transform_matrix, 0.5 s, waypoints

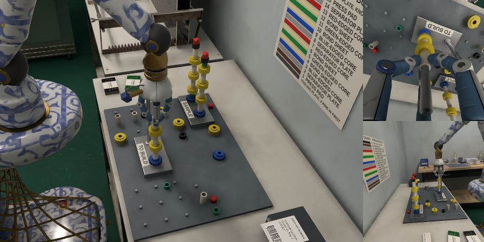R 441 -133 219, 0 0 -100, 12 99 0, 12, tips 0 -13 146, 14 8 146, -11 7 147. Base. Camera 313 -898 913, 19 72 -67, 97 -22 4
matrix: -0.992 0.122 -0.003 0.441 0.122 0.992 -0.005 -0.133 0.002 -0.005 -1.000 0.219; gripper: 0.012; thumb: 0.000 -0.013 0.146; index: 0.014 0.008 0.146; middle: -0.011 0.007 0.147
base: 0.000 0.000 0.000

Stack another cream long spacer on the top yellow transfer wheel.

matrix: -0.992 0.123 -0.003 0.441 0.123 0.992 -0.005 -0.133 0.002 -0.005 -1.000 0.219; gripper: 0.018; thumb: 0.000 -0.016 0.146; index: 0.017 0.010 0.146; middle: -0.014 0.009 0.147
